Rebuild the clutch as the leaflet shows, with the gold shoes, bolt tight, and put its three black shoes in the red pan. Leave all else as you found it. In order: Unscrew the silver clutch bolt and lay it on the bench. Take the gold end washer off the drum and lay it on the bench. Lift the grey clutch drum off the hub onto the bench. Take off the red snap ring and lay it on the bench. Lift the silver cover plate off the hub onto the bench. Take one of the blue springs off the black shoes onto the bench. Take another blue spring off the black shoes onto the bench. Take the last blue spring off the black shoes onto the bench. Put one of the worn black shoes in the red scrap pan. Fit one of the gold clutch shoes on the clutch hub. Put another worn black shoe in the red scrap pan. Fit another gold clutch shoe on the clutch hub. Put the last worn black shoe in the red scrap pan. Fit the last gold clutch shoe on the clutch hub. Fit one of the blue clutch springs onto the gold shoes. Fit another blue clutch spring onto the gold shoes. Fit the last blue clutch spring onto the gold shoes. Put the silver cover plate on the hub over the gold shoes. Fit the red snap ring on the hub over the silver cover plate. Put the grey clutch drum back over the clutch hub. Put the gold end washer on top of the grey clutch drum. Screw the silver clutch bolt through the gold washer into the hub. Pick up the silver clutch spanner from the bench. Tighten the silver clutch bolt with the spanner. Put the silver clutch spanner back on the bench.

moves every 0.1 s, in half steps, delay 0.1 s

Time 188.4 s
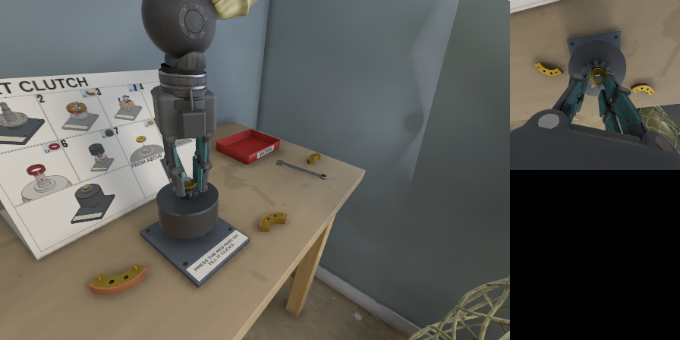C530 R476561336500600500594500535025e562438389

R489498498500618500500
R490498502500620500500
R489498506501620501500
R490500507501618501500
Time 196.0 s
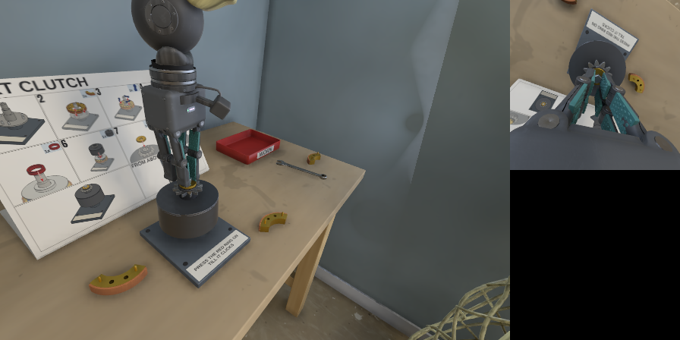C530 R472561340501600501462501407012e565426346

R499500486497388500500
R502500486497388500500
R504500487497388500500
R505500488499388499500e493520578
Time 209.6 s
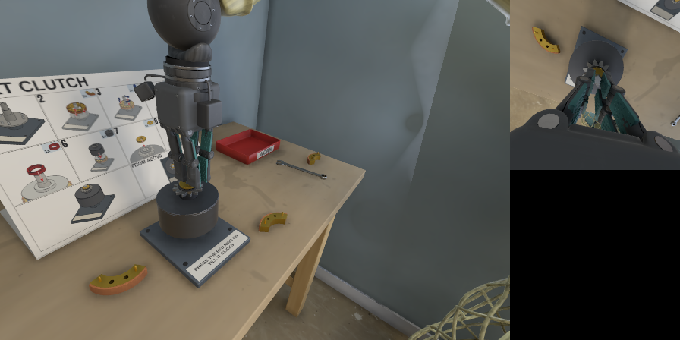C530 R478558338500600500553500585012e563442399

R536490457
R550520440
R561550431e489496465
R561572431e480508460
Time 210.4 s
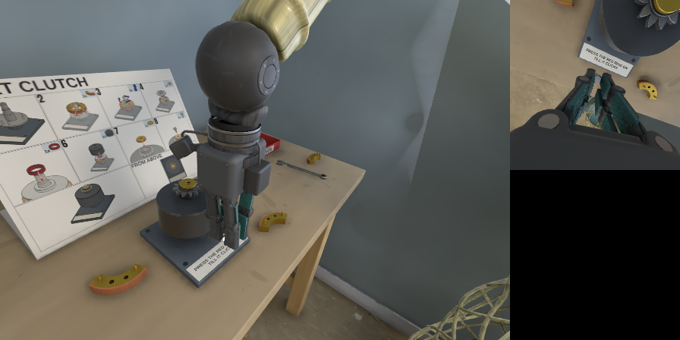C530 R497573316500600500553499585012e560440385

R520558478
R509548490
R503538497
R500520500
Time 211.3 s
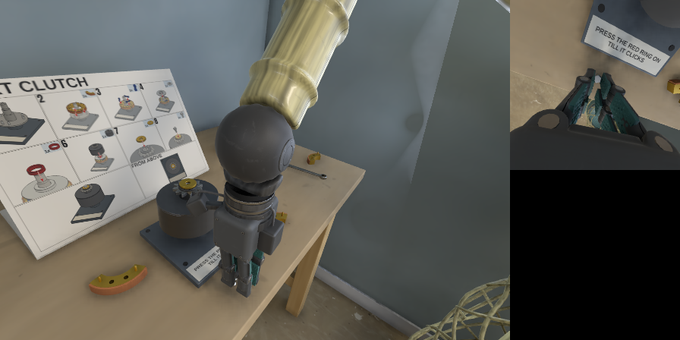C530 R502589310500600500553500585012e554446378

R500508500
R500510500
R500500500
hold
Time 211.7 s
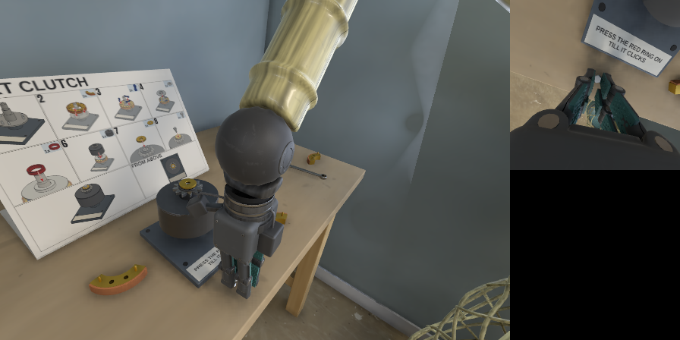C530 R502590310500600500553500585012e554447377

hold
hold
hold
hold
R500500500500500500514
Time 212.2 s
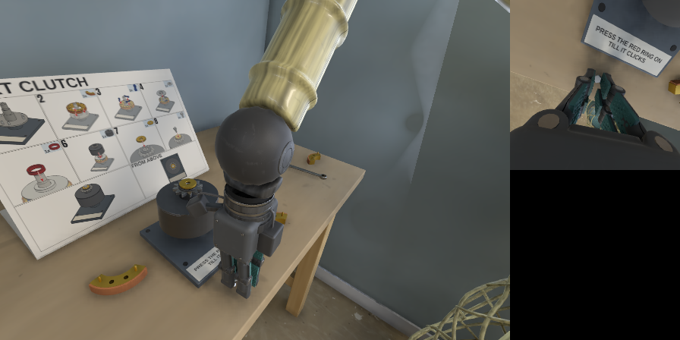C530 R502590310500600500553500585012e554447377

hold
hold
hold
R501496499
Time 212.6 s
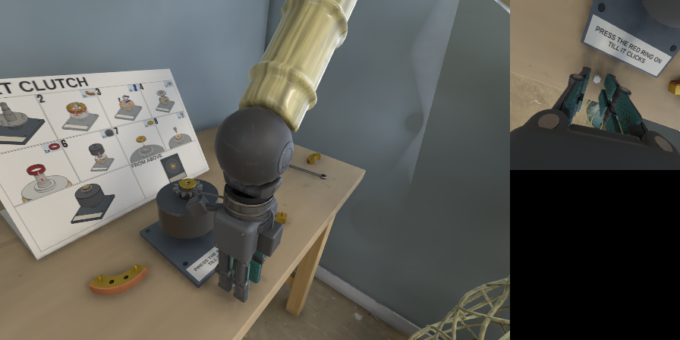C530 R502590310500600500553500585026e554447377

R500484500
R499466501500500500518
R495454506500506500500
R489448512500516500500
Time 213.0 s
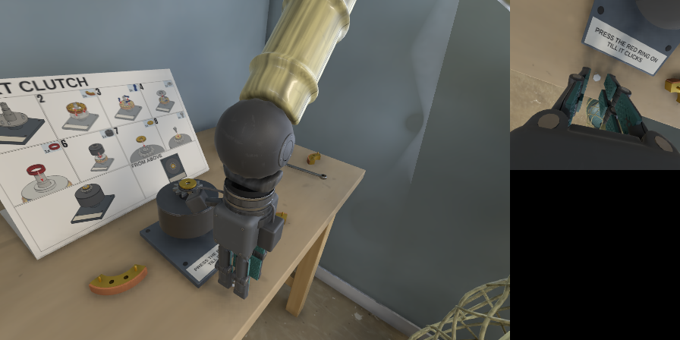C530 R502587310500600500553500585027e555445378

R482450519500544500500
R477450525500570500500
R474448528500582500500e524458489
R473446529501586501500e525458488
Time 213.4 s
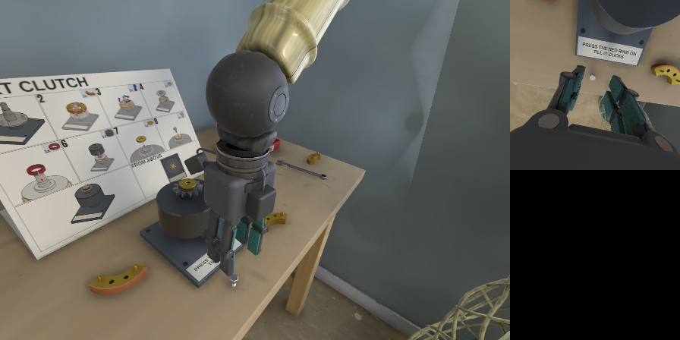C530 R498575314500600500576500564044e560437379

R469446531501584501500e526460483
R467450533500582500500
R468456535500582500500
R465462538500584500500
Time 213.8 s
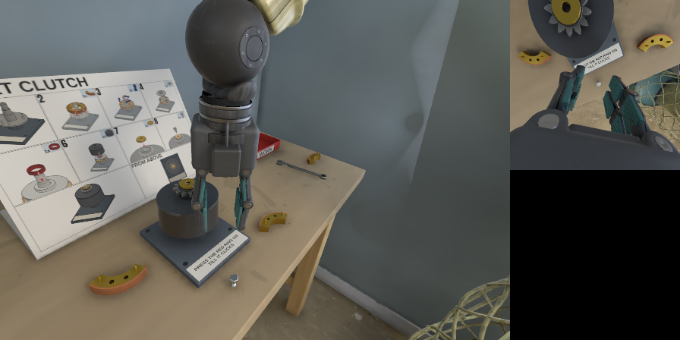C530 R492564321500600500600500506044e565429376

R466474537501586499500
R469482531503586500500
R470488530501584501500
R472488531501584501500
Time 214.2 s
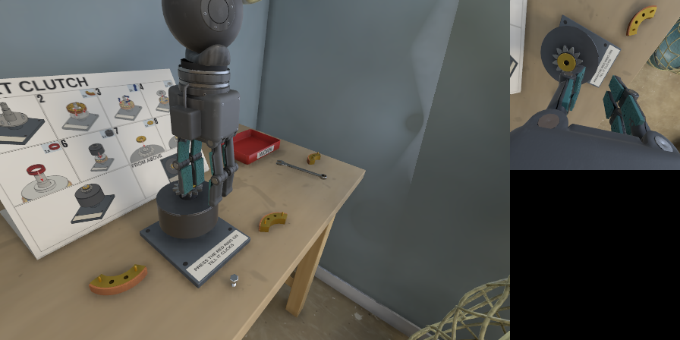C530 R485558328500600500588499452044e568424370

R470488535501584501500e499496466
R469490534500584500500
R473492527500570500500
R482494519501550501500
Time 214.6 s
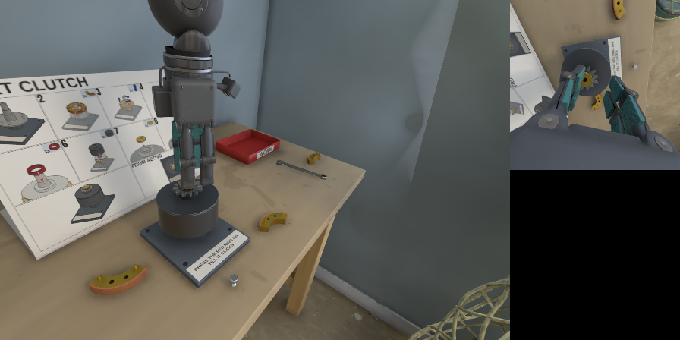C530 R479556336500600500542500409044e568422362

R491496510501528501500
hold
hold
hold
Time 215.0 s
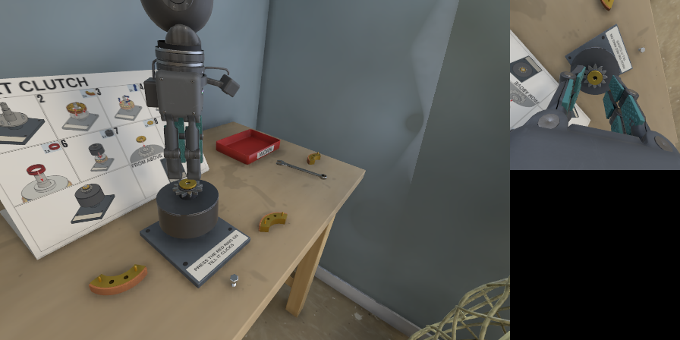C530 R475555339500600500511500401044e568422359

R500510500
R503522500
R501530501
R500530500
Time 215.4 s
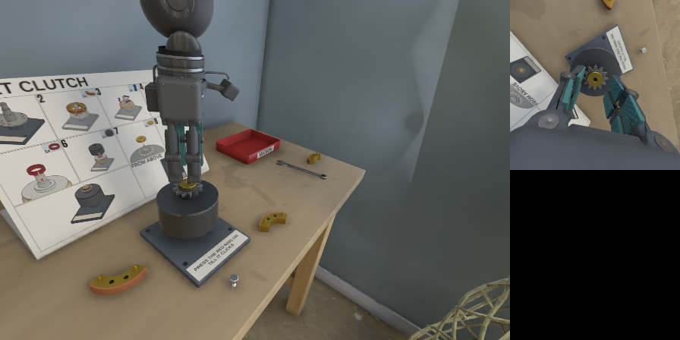C530 R475557339500600500511500401044e567424358

R500524500
R501516499500500500479
hold
hold
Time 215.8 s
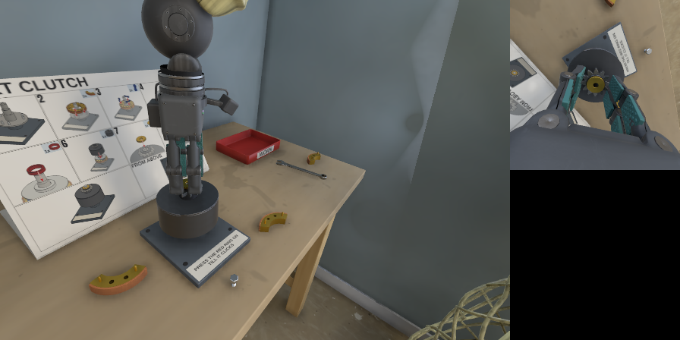C530 R475562339500600500511500401039e565426358

hold
R500500500
R501486501
R506472505
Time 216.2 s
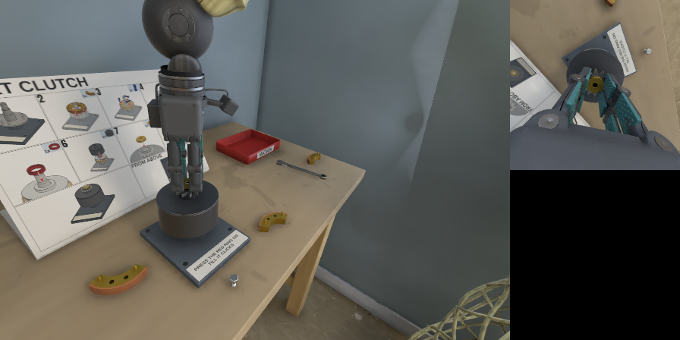C530 R475562339500600500511500401025e565426358

R526470519
R550484535
R570506551
R582530562
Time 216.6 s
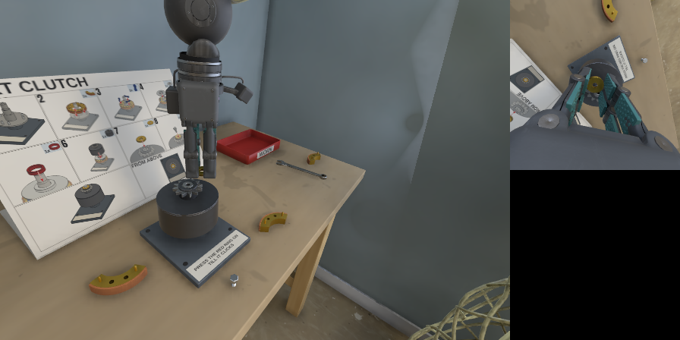C530 R481558343500600500511500401025e570421361

R585550564
R583558563
R585562562
R582562562
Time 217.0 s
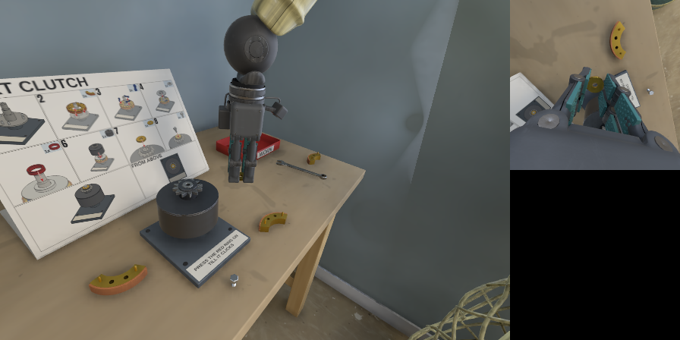C530 R501569359499600500511500401025e574417369

R575558555
R567556548
R551552536
R535548524
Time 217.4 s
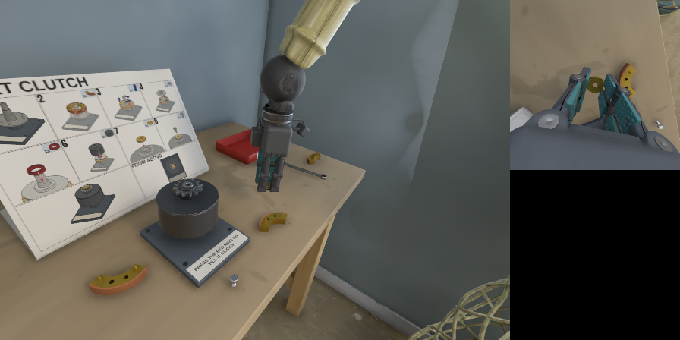C530 R515580369500600500511500401025e574418376

R519546515
R507544507
R501532501
R501520499500500500519
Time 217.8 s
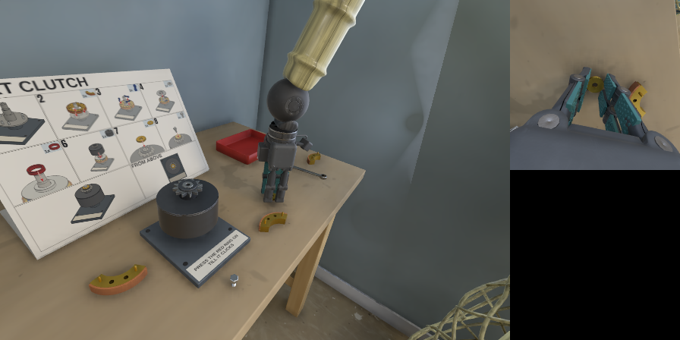C530 R520591373500600500511500401025e570423377

hold
hold
hold
hold
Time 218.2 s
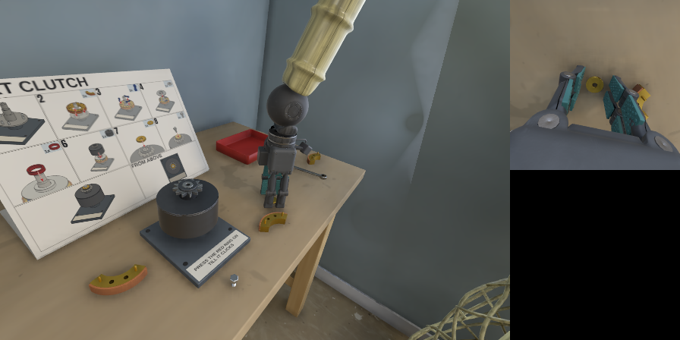C530 R520593373500600500511500401044e568425377

hold
R500482500
R499464499
R494450495e529470507
R488446489500500500521e528470504
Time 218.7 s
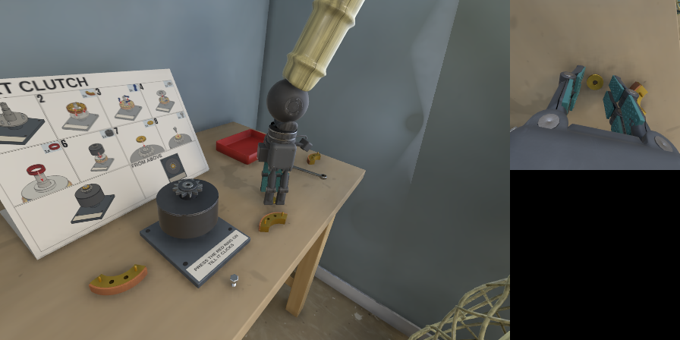C530 R520591373500600500511500401044e570423377

R474448478e521474495
R459450468e512482484
R441448454e506488476
R427442444e500494470
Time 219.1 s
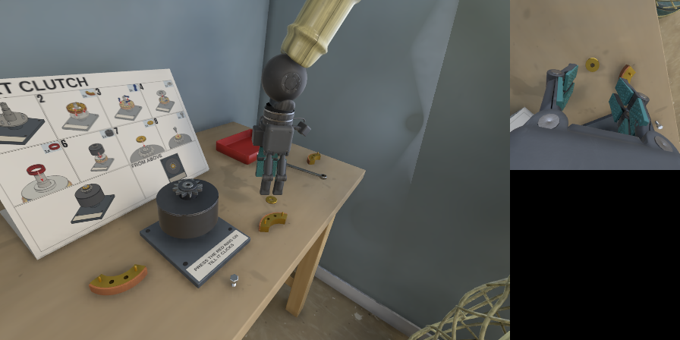C530 R514579369500600500511500401065e575417376

R421438438e496498466
R417440437e491502465
R415446436e484510464
R414454434e477518463
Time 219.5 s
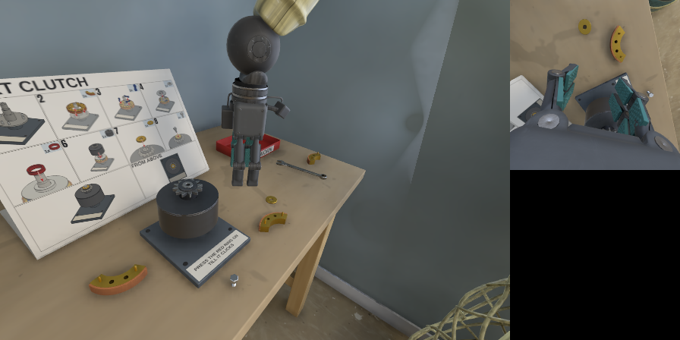C530 R498566356500600500511500401065e575416369

R418472436e469528463
R425488442e466536463
R444498457e471532473
R465500473e481520482
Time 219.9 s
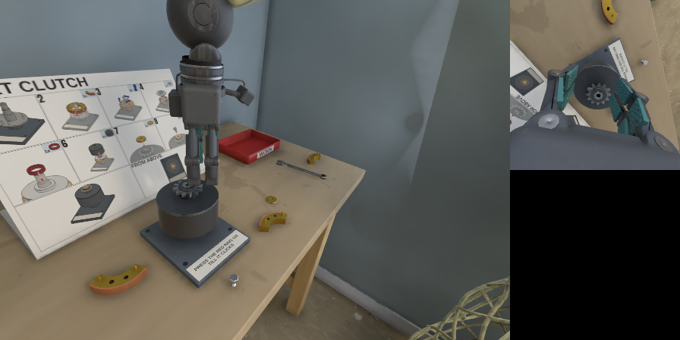C530 R480559343500600500511500401065e568422361

R484500488e491510492
Re497504500
hold
hold
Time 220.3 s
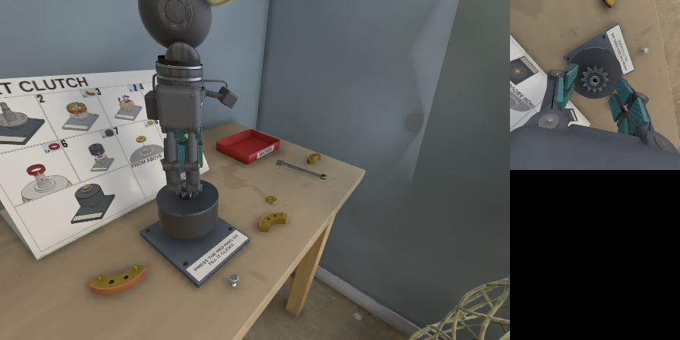C530 R475559339500600500511500401065e566425358

R501510501
R503520500
R501528499
R500530500
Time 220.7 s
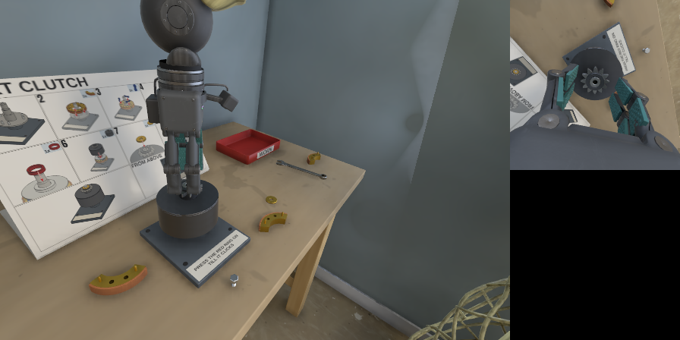C530 R475560339500600500511500401065e565426358

R500522500
R500514500500500500477
R501506499
hold
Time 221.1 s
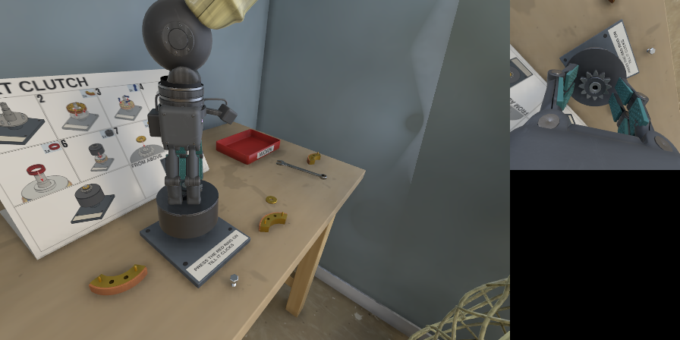C530 R475566339500600500511500401062e563428358

hold
R501496499
R501482499
R501464499
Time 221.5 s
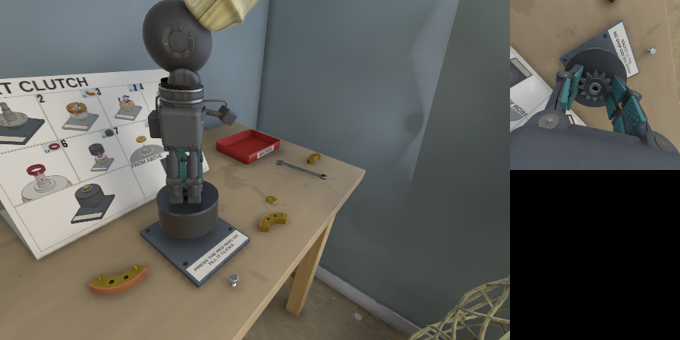C530 R475567339500600500511500401050e563429358

R500444500
R501430499
R501426499
R501432499
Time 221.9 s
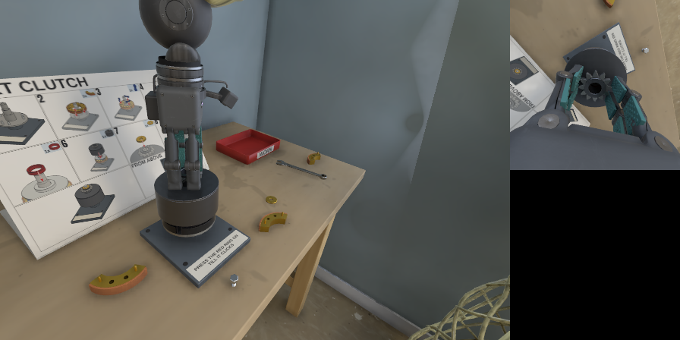C530 R475557339500600500511500401050e567424358

R501436501
R506440508
R521456530
R536478555
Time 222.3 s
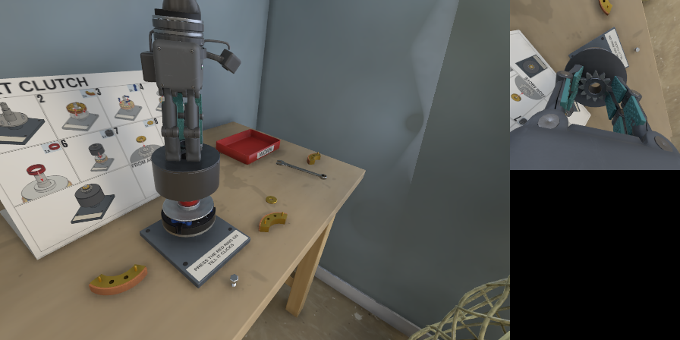C530 R475545340500600500511500401050e572417359

R548508574
R553532584e518490557
R550560579e502506554
R542576566e489520542
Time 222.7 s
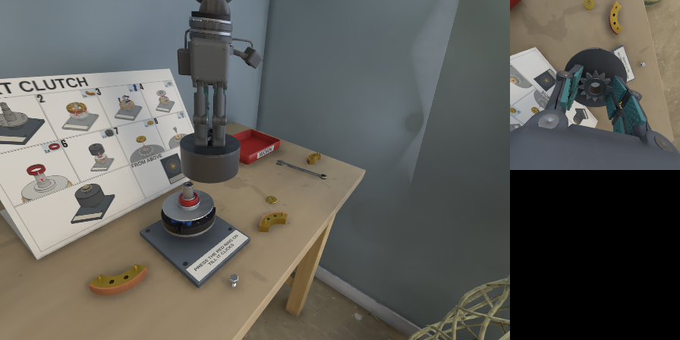C530 R485546355500600500511500401050e578413370

R538582554e480526531
R532574545e480528525
R524560533e480526519
R517550523e481526512
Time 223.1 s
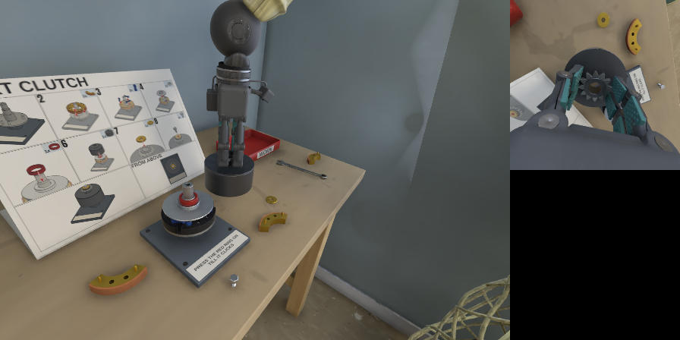C530 R492564367500600500511500401050e574418377

R509542511e479524502
R506540503e479524499
R503526500e483518498
R503516500500500500514e490510499
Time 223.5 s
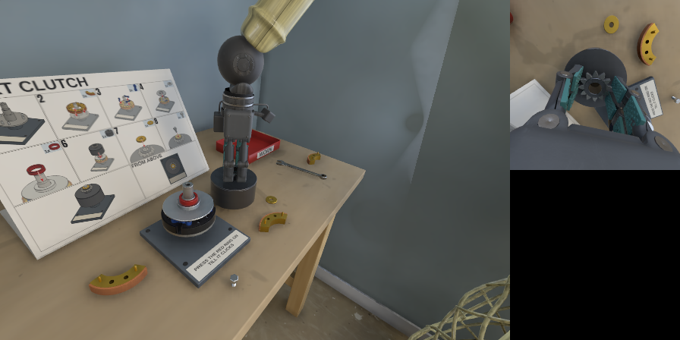C530 R495576371500600500511500401050e570424379

R501502499e497504500
R503500497e500502500
hold
hold
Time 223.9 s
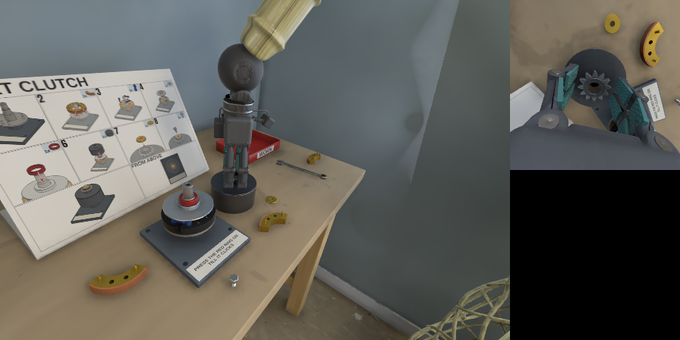C530 R495578371500600500511500401065e569425379

hold
hold
R501482499
R500466497
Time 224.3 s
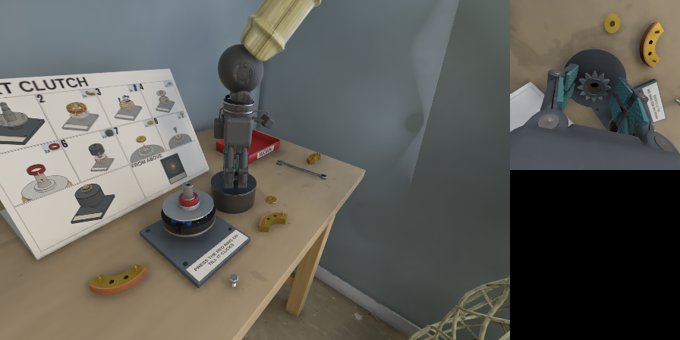C530 R495578371500600500511500401065e569425379

R495452493
R491448483500500500481
R480452465
R468458446
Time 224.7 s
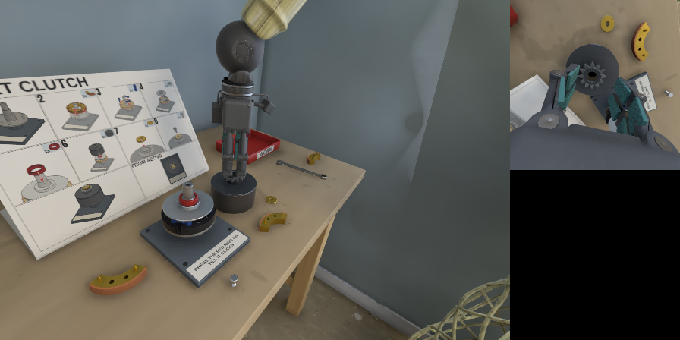C530 R494569369500600500511500401061e572421378

R454462428
R447464413
R445474412
R450488419
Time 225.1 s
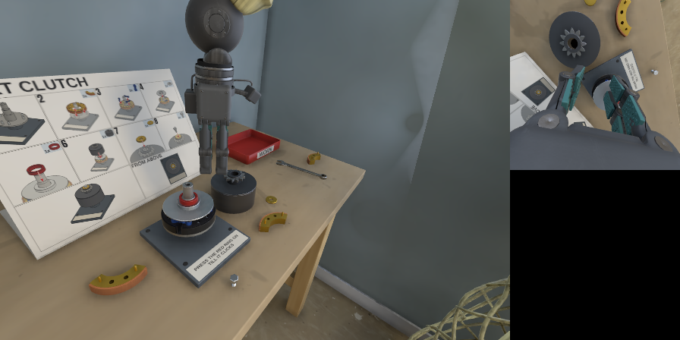C530 R485561355500600500511500401046e571420368

R462500438e477522463
R474508457e482520478
R486518477e484518488
R492524488e486516492
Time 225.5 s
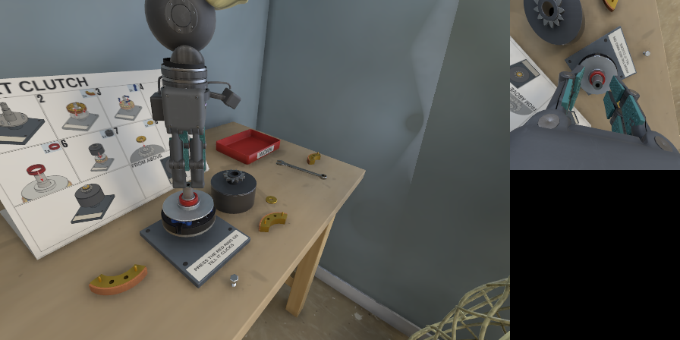C530 R476560340500600500511500401046e566425360

R497518494e490512496
Re499504499
hold
hold
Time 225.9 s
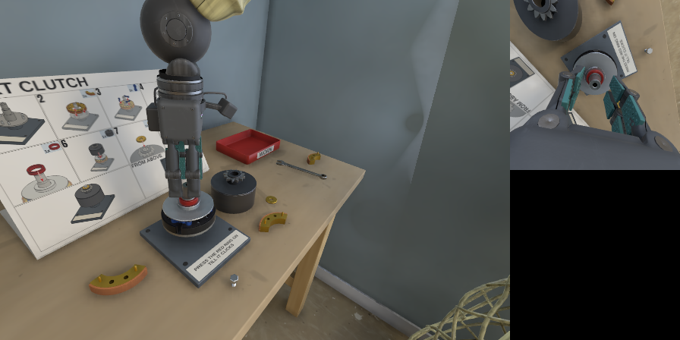C530 R475563339500600500511500401046e564427358

hold
hold
R500510500
R501522499
R500530497
